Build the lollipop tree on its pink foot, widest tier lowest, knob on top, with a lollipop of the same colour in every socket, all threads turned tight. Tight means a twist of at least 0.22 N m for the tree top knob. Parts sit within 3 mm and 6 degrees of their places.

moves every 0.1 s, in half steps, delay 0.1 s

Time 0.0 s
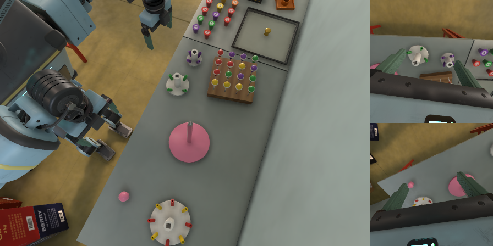C571 R434636293500600501555499584110e381593237 L471647386501600500555500584110e437604454

hold
R500496500 L500496500
R500484500e508508498 L500484500e496478499
R499468502e513506499 L500470500e493458500
R499456502498500499500e511494502 L500456500498500499500e490444501
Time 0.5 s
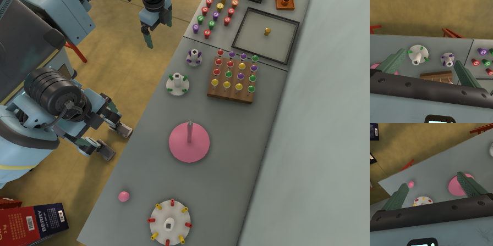C571 R434632293500600501555499584110e382594237 L471643386501600500555500584110e437599454

R500446500e507484507 L500446500e488436500
R500446500498500499500e503478507 L499446502e488436500
R498454499e501474506 L499454502501500498500e491442499
R498458499e498470506 L500458500e493446500
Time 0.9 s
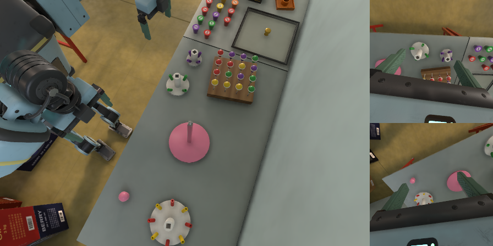C571 R433620293501600500555500584110e383589238 L471631386502600500555499583110e434586454

R499456502e497470508 L500458500e493446500
R499460502e497470508 L500460500498500499500e493446500
R500458500e495468508 L500458500e490440501
R500456500e493466510 L500456500e489436498
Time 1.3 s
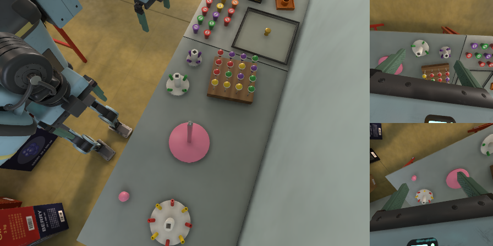C571 R433610293501600500555500584110e382582240 L471622386503600499555500584110e432574454

R500460500e492468512 L500460500e492440497
R500464500e491470511 L498462499e492438497
R500464500e490474515 L500464500e492434495
R501474498e489480517 L500472500502500501500e494434491
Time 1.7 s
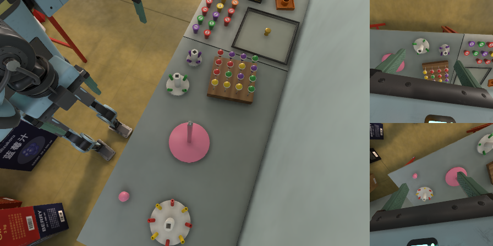C571 R433603293501600500555500584110e381576243 L471614386503600499555499584110e431560453

R503488499502500501500e490494515 L501486498501500503500e498446489
R504504498e499512509 L503500499501500503500
R504510498 L503506499
hold
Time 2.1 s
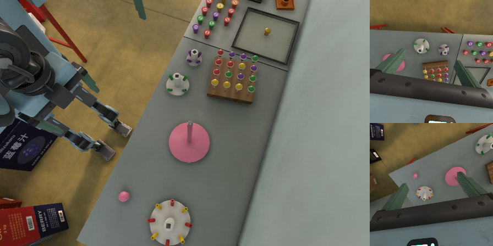C571 R434603293500600501555499584110e380577245 L471614386500600500555500583110e431553451

R499490502
R496492502500500500500 L497494501500500500500
B501501501
B507504504
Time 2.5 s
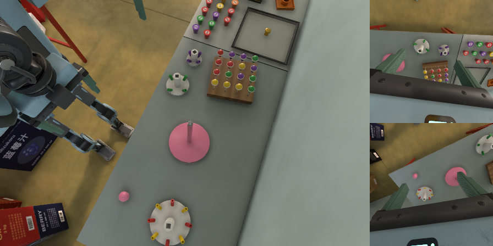C571 R434602293500600501555499584110e380576245 L471613386501600500555500584110e431553451

R503500499 B516511510
B527519518
B537526524
B544531528
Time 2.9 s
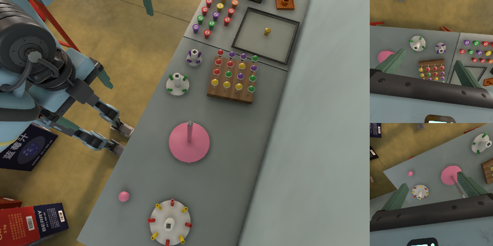C571 R452602299500600501550499587110e397576247 L484613394501600500550500587110e438553456

B548534531
B549535532
B548534531
B544531528
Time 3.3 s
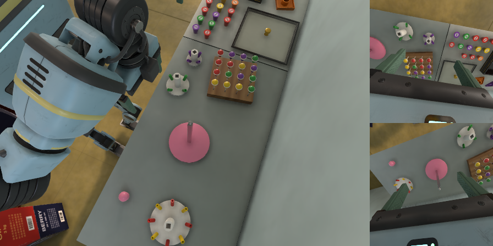C571 R478602309500600501542499591110e432576255 L502613406501600500543500590110e453553466

B537526524
B529520519
B518513512
B507505505
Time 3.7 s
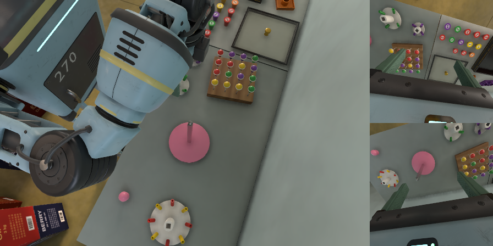C571 R497602319499600501537500593110e453576261 L515613417500600500537500593110e462553473

hold
hold
hold
hold
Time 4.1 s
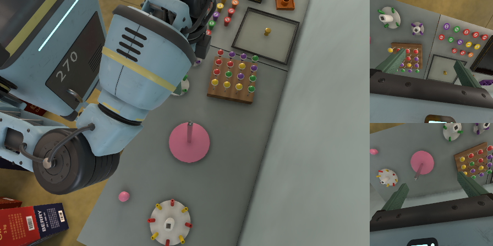C571 R496602318500600501537499593110e453576261 L514613416501600500537500593110e461553473

hold
hold
hold
R493518471502492494496e481498459 L492492533500500500493
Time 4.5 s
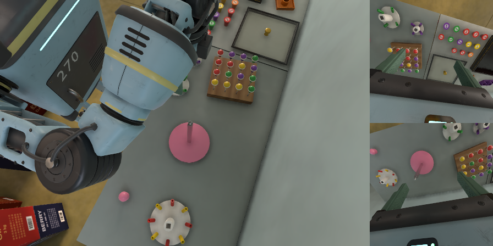C571 R496602318500600501536499593110e453576261 L514613417501600500537500593109e462553473

R490538446502486487492e462496423 L485488567500500500483
R486542438502484487500e454494417 L482488574e466580552
R486534445500486488500e456496433 L483488566e466556537
R490532450502486489500e460508440 L486488562e454508523
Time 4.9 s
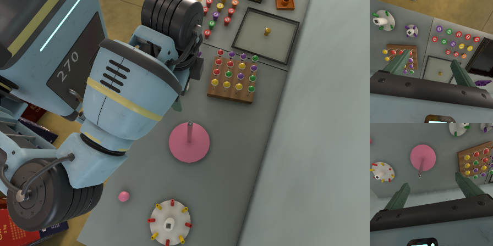C571 R494610307509600502527495596102e445575245 L511610431501600499537500593093e454566482

R488540442503484488495 L484486576502500501490e435474515
R484552425503480485500 L478484596e419466514
R481554416503478481495 L473478607501500498493
R479558415502478479500 L473480611
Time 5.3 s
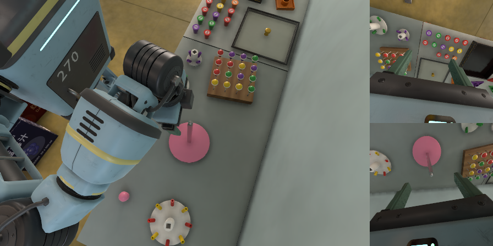C571 R491622290522597507510490599092e432583230 L506606452501600499537500593076e438560485

R481558416502478479495 L474488612502500501490
R481558416502476482500 L479498613
R482558414503476481496 L491520576502500501488
R482556414503476481500 L507554507
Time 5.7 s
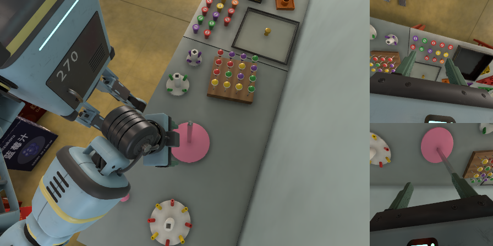C571 R487634272534593514491488599083e412594216 L502609471501600499537501593054e426559486

R480556413503478481495 L522574448502500501496
R482558414502478479500 L529572419
R481558416502476479495 L530564407
R480556418503476481500 L528562406
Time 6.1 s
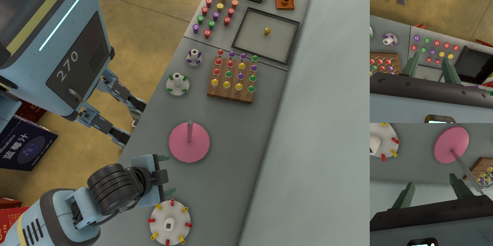C571 R483646253544587523472489596073e390600210 L508624454500600500537500593049e437564486

R479554415503476481496 L528562406
R479556415502476479500e433500497 L528562406
R479556415502476479495 L528562406
R480554418502476479500 L528560406
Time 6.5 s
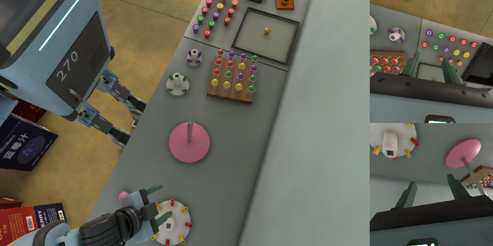C571 R479657237551580532457492590064e375601209 L514635436500600500537500593049e454579485

R478554416503476481495 L530560407
R478556416503476481500 L530562407
R481552420502478479497 L529562404e573610436
R483544434500480481500 L526562405e563592429
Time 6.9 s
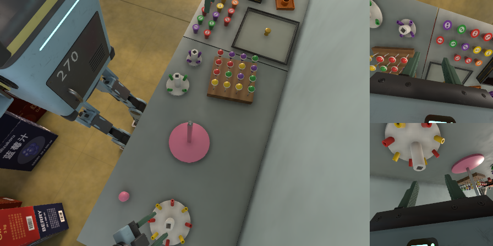C571 R474670217556571543441498581056e371605209 L521650414500600500537500593049e471606475

R488528456502486487500 L525556414e552576431
R496512481 L521546428
L515532452
L507514478
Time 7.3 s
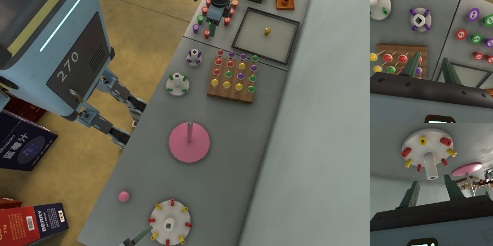C571 R473673213557568546437500578056e372608210 L525658401500600500537500593049e480619462

hold
hold
hold
R514518512
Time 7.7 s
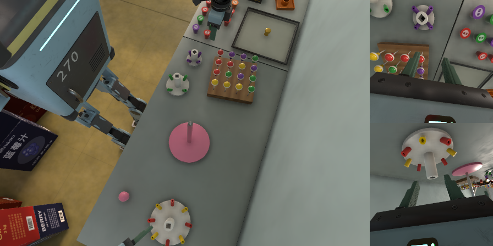C571 R473673213557568546437500578056e372608210 L525659400500600500537500593049e481619462

R530536524
R542550535
R545550534497500501500
R536544529
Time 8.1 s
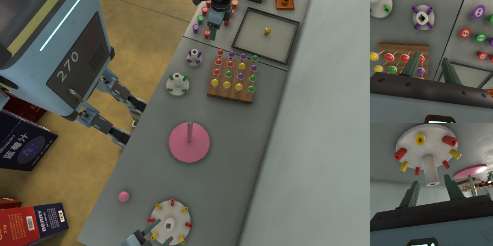C571 R482683221557568546437500578056e380614211 L525659400500600500537500593049e481619462

R525530521
R512516510
hold
hold
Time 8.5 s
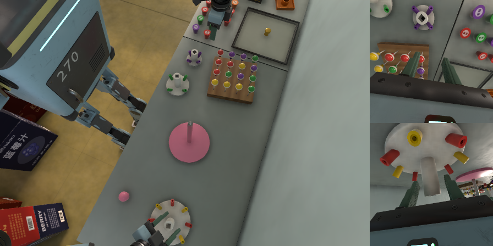C571 R484686222557569545437500578056e383617213 L525658400500600500537500593049e481619462

R500500500500500500466
hold
hold
hold
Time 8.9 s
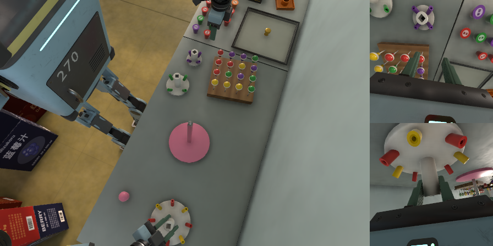C571 R484686222557569546437500578032e384617213 L525659400500600500537500593049e481619462

R500494500
R501466506e493476493
R503434514e484460487
R508414532500504500500
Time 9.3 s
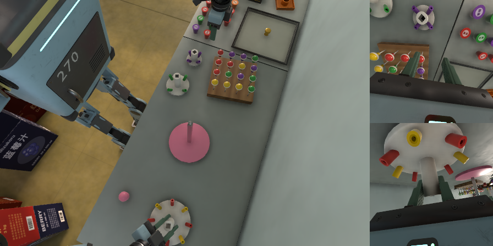C571 R485679224557569545437501578032e382613211 L525658400500600500537500593049e481619462

R511414553502506501500
R516412563501506498500
R518414564501506498500
R518416564500508500500
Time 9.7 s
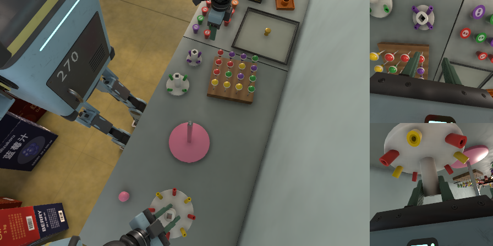C571 R487661236559568543441500581032e379606209 L525659400500600500537500593049e481619462

R516416563500508500500
R515416565500506500500e514470497
R515414565502506501500e521470497
R518414564502508501500e527474499
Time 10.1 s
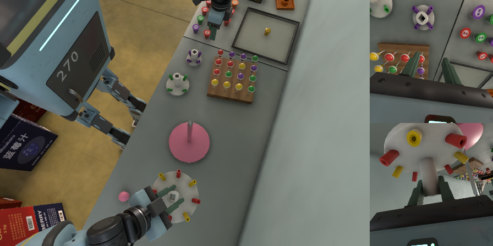C571 R491642250561569539445501584032e382599209 L525658400501600500537500593049e481619462

R517420566500508500500e533480500
R517414566501506498500e537476502
R515416565501506498500
R518416567501508498500
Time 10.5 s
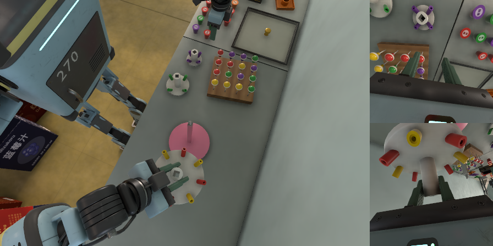C571 R494625264563568536450501586032e390594209 L525658400500600500537500593049e480619462

R519422570500508500500
R521432578500508500500
R522442586500510500500
R523470592501510498500e583474530
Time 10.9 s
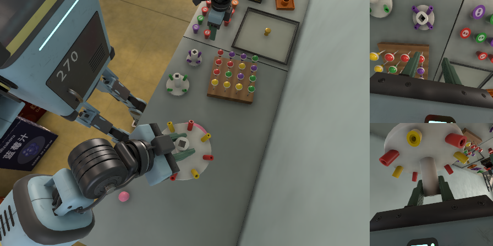C571 R499609283566569531456501590032e405589213 L525659400500600500537500593049e480619462

R523494592501510498500
R518524574500508500500
R513534549
R505528525502502501500
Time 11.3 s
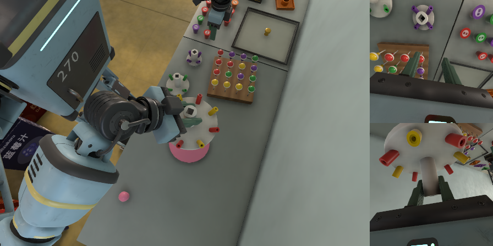C571 R502614297567569528460501592032e419588219 L525659401500600500537500593049e481619462

R500510507
hold
hold
R500516500
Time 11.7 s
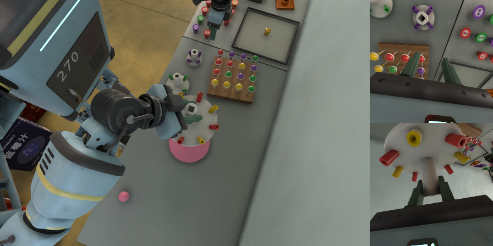C571 R502615297567569528461500592032e420589220 L525658400500600500537500593049e481619462

R500532500
R497538501
R498532499
R500530500
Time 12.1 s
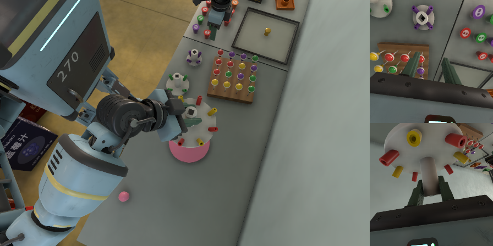C571 R502622297567569529461500592032e419593220 L525659400500600500537500593049e481619462

R500534500
R500558500e496526499
R498582499e493538500
R498596499e492550502
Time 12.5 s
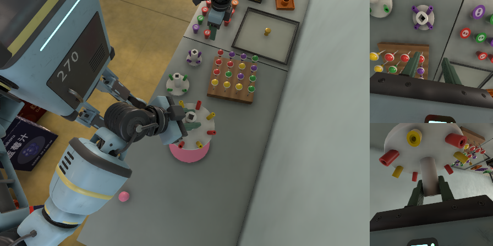C571 R502634297567568529461500592032e419599220 L525659400500600500537500593049e481619462

R498598499e491554506
R500600500e492554509
R500600500e491554511
R499602497e492556512
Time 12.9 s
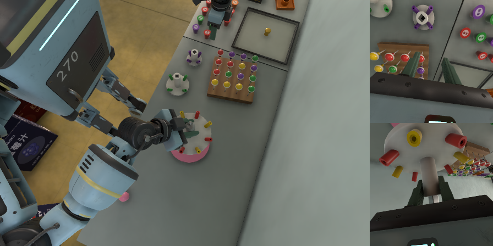C571 R502658298567568529461500592032e417611222 L525658400500600500537500593049e480619462

R499600497e491554513
R499592497e493548514
R499576497
R499558497
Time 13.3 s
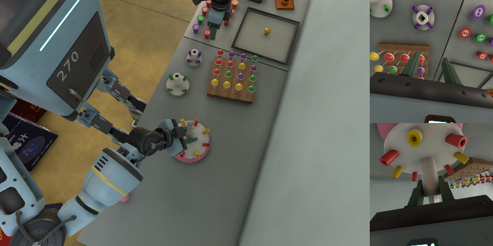C571 R502677298567568529461499592032e415622224 L525659400500600500537500593049e481619462

R499536497498500499500
R499516497
hold
hold
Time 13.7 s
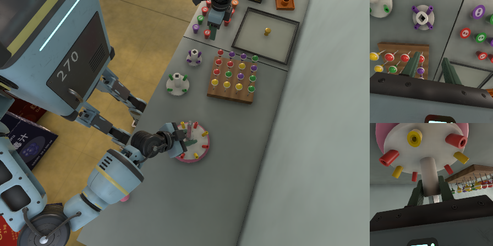C571 R502680298567568529461500592032e414625225 L525658401500600500537500593049e481619462

hold
R500500500500500500500
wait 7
R500500500500500500518 L498498496
L487490472503496507500
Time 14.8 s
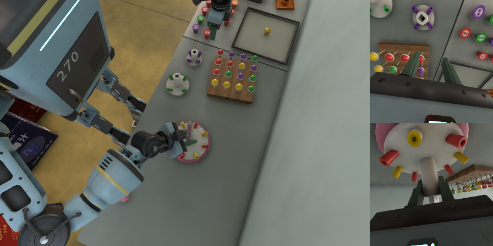C571 R502680298567568529461499592032e414625225 L525659400500600500537500593049e481619462

L473484446503490514500e535500458
L466478425504484519500e548484448
L461472417506482520500e554474440
L459472413507482522500e553470434
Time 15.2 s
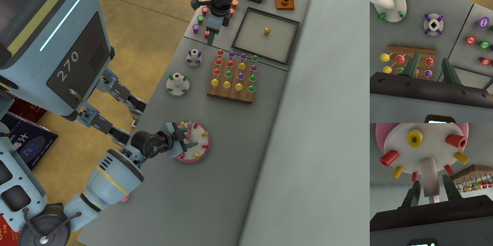C571 R502680298567568529461499592050e414625225 L518654386488599503527501596049e490617451

R497496498 L458472415506482523500e547466435
R481480492497500501500 L463476425504484519500e537464443
R462460485 L472480441503486514500e529468457
R444446487500498500500 L484488466502492508500e516480475
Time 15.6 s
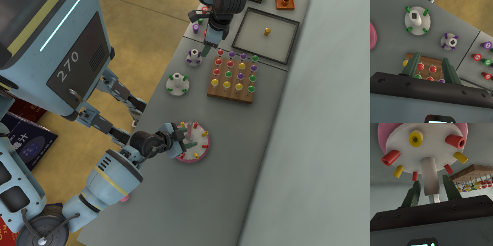C571 R500677296567568528461500592050e412622223 L512649371475597504517500599049e499610439

R432450498500494500500
R434468531500486500500
R440494566499478502503
R454510589499474502500
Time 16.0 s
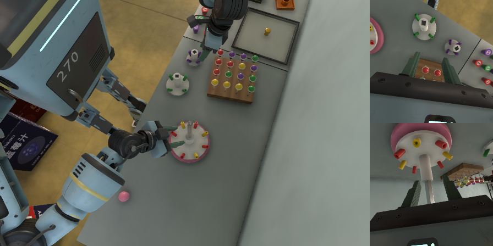C571 R484669302564568535452501588052e406620219 L510648368473596504515500599049e499609438

R470510597500472500500e546518528
R482510603500470500500e560514537
R492508603500472500500e566514546
R498508602500472500500
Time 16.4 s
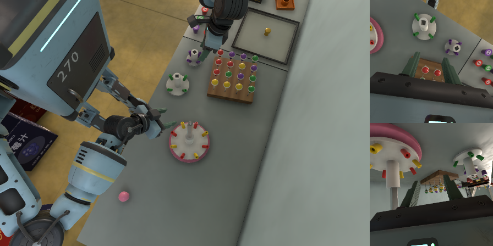C571 R480671320557569546437501578053e417624227 L510648368473596504515500599049e499609438

R501510601499472502503
R506508600499472502500
R507508598500472500500
R505508587500476500500e558494557
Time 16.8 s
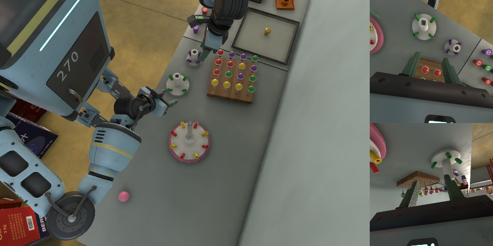C571 R480672342546569556422501563056e432626240 L510648368473596504515500599049e499609438

R504506567500482500500
R502502537500490500500
hold
hold
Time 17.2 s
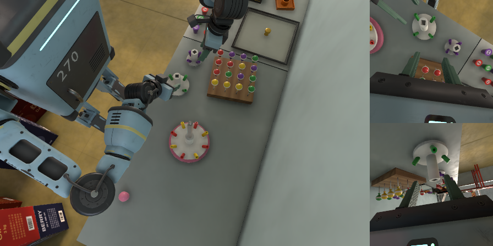C571 R480673354540569560416501554056e438625246 L510648369473596504515500599049e499609438

hold
R507512519502498501500
R516526537504498501500
R524540547
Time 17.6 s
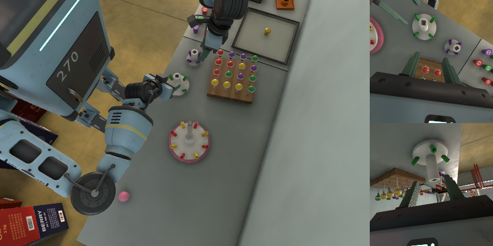C571 R482676358539568562415500553056e439627250 L510648368473596504515500599049e499609438

R528546545
R524540537
R517528525
R510514511
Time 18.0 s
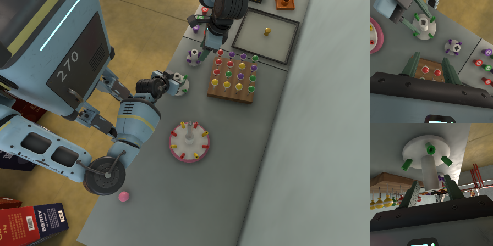C571 R486684365539568562415500553056e441632259 L510648368473596504515500599049e499609438

hold
hold
R498500499500500500466
hold
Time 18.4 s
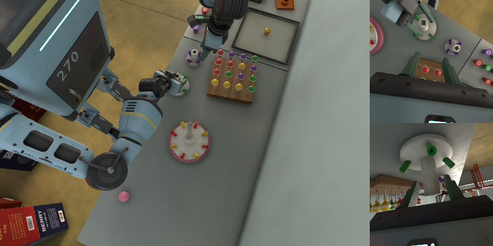C571 R487685366539568562415500553055e441632259 L510648368473596504515500599049e499609438

hold
hold
hold
hold
R500494500
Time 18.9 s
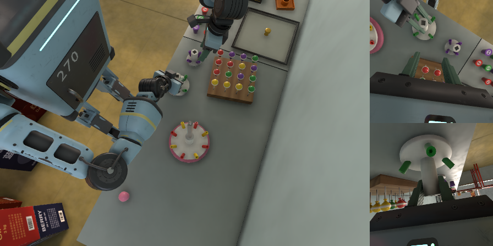C571 R487685366539568562415500553031e441632259 L510648368473596504515500599049e499609438

R501468498
R502436494500502500500e517462485
R504414479500504500500e516446472
R508408467500506500500e510442463
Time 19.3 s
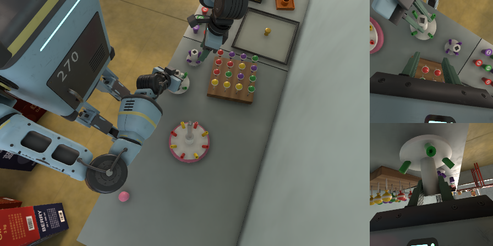C571 R487673364540568562416500555031e444625256 L510648368473596504515500599049e499609438

R510406459500506500500
R509408458500506500500
R507406457500506500500
R509406458500506500500
